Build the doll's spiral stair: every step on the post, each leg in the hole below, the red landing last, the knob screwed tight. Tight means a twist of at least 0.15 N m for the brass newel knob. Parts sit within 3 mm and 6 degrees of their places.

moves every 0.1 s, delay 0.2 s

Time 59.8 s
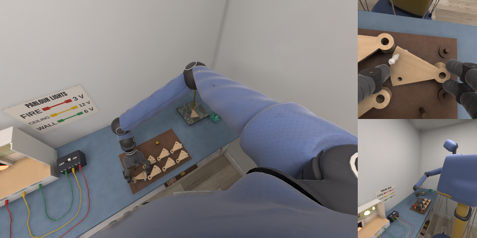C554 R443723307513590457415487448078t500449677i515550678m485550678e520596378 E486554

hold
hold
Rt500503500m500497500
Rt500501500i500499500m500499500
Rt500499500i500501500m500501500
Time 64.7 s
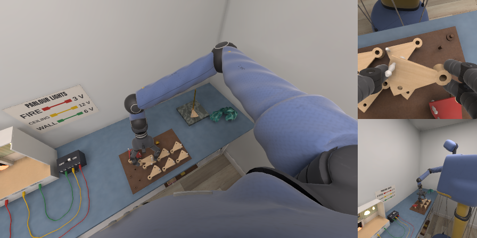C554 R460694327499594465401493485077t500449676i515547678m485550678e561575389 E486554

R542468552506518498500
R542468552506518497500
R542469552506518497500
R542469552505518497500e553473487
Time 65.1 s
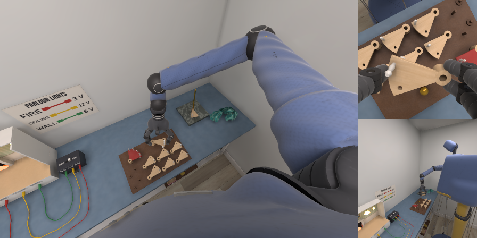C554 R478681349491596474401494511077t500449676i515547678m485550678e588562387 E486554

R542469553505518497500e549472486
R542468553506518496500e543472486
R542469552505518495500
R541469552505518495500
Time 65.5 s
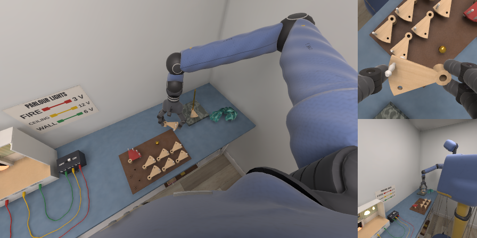C554 R496668372489598484407496536077t500449676i515547678m485550678e609551381 E486554

R541475551505517495500e529483486
R540480551504516495500e524485488
R539485550504515495500e518488490
R537490549503514495500e509479494
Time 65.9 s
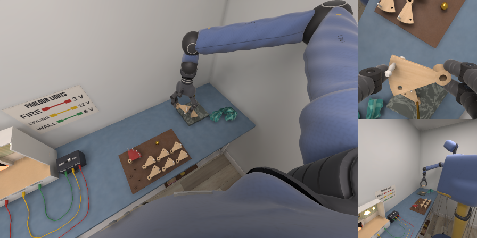C554 R514656394492599493419498558077t500449676i515547678m485550678e621542375 E486554

R536496546503513495500e503466496
R534498545503512495500e499471498
R533500542503511496500e501488498
R527500534502509497500
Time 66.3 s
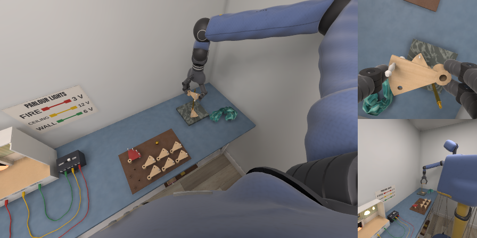C554 R530654414497600497432500573077t500449676i515547678m485550678e623533373 E486554

R520499525502507497500
R511500513502504498500
R503499505
hold
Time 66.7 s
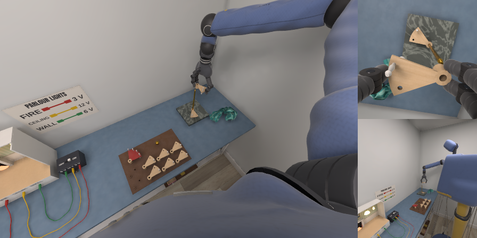C554 R540655428500600499442501581077t500449676i515547678m485550678e624532372 E486554

R498498498
R499498498
hold
hold
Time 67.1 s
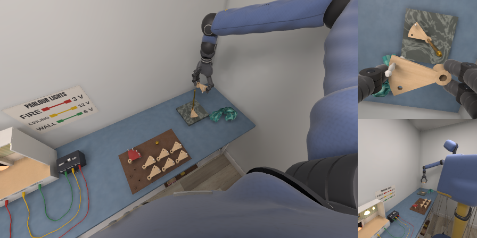C554 R541655429501600500442501581077t500449676i515547678m485550678e624532372 E486554

R499498498
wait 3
R496500496
R489503492500499500500
R486507491
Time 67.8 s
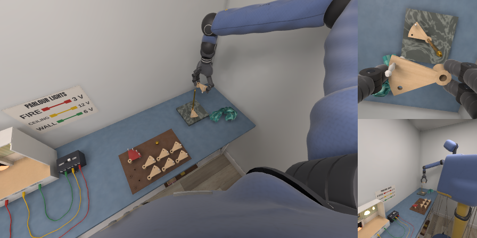C554 R541655429501600500442501581077t500449676i515547678m485550678e624532372 E486554

R488509492500499501500
R494511495
R498510497
R499512499500500500500
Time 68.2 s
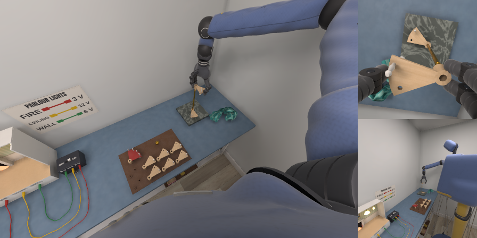C554 R537658426500600500441500581077t500449676i515547678m485550678e623535374 E486554

R499516499
R499520499498500502500
R500522499496500505500
R501523499494500509500
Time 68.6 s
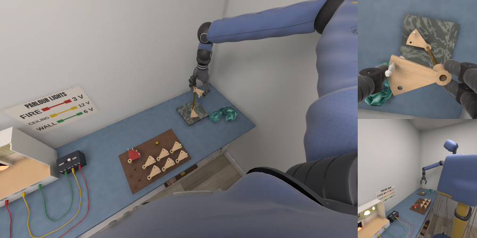C554 R536665426500600499441501581077t500449676i515547678m485550678e621539375 E486554

R501523500492500512500
R502523500490500515500
R501523500489500516500
R501525500490500514500
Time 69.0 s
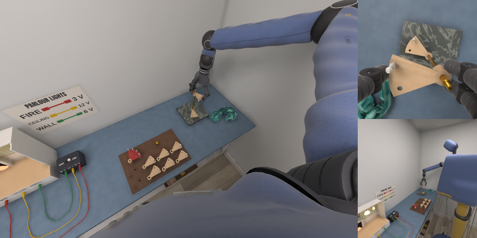C554 R537675426487599489441501581077t500449676i515547678m485550678e626548372 E486554

R500529500491500511500
R499534500494500508500
R499539499
R499542499
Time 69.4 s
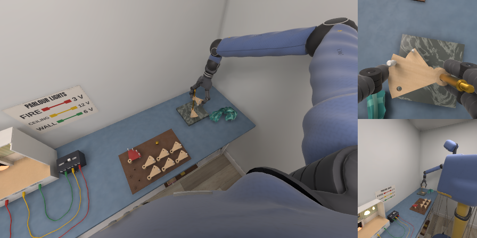C554 R537687426470592476441502581077t500449676i515547678m485551678e626559372 E486554

R498542499
R498538499
R499530499
R499520499
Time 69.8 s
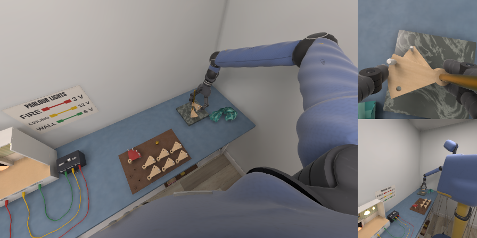C554 R537705426468591474441502580077t500449676i515546678m485551678e621570373 E486554

R499513499
R498507499
hold
hold
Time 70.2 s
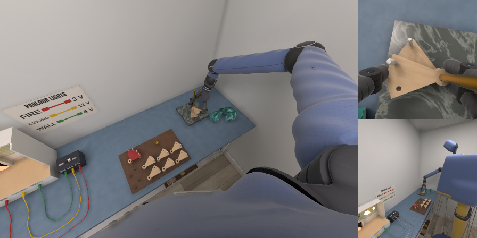C554 R537713426468591475441502581077t500449676i515546678m485551678e620574373 E486554

hold
R499500499
R499501499
hold
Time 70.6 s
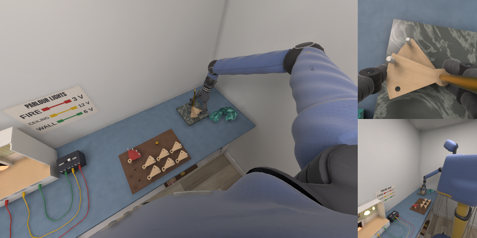C554 R537714427468591475441501581077t500449676i515546678m485550677e620575373 E486554

R499499498
hold
hold
R499498499500499500500
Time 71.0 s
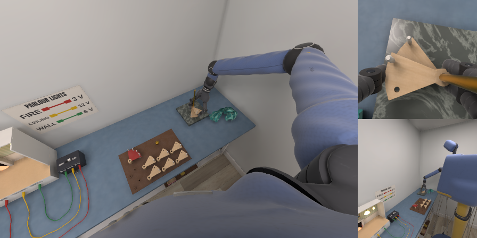C554 R537714427468591475441501581076t500450676i515546678m485550677e620575373 E486554

R500498499500498500500
hold
hold
Rt500508500m500493500
R499497498t500503500i500499500m500498500
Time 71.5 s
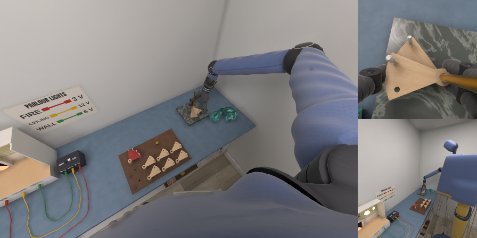C554 R537714427468591475440501580076t500450676i515546678m485550678e619575373 E486554

Rt500499500i500501500m500501500
R500496499t500498500i500502500m500502500
R505490504t500497500i500503500m500502500
R511482508t500496500i500504500m500503500
R512468509t500488500i500515500m500511500
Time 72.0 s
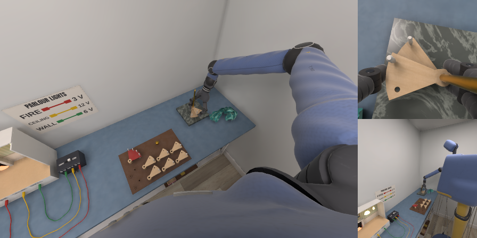C554 R537714427468591475439501580081t500448676i515548678m485553678e620574373 E486554

R511455506t500481499i500521499m500518500e508474501
R507446504t500486500i500516499m500513500
R505442503
R504441503499499499500t500499500i500501500
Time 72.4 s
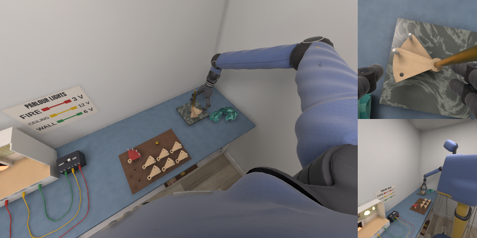C554 R542700430468591475440500580112t500432676i515566678m485566678e625564372 E486554

R505441503
R504441503e504472500
R505442503e504472499
R504441501e503471498
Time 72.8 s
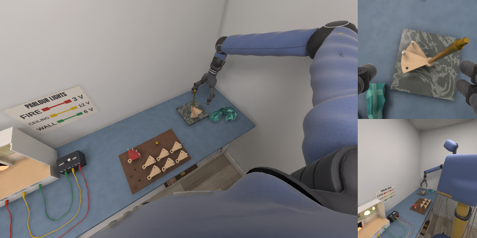C554 R544679432468592475439501579118t500429676i515570678m485569678e629556370 E486554

R500444495500497499500
R485466476501488498500
R469493456502479496500
R460514445502475495500e476498515
